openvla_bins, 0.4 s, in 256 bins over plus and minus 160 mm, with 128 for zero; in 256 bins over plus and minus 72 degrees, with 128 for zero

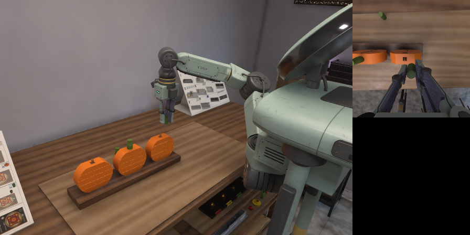R -44 3 1050, -5 91 41, 73 -25 64, 20. Base. Camera 654, 6 -91 -41

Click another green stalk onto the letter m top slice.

118 133 122 128 128 128 23 128 128 128
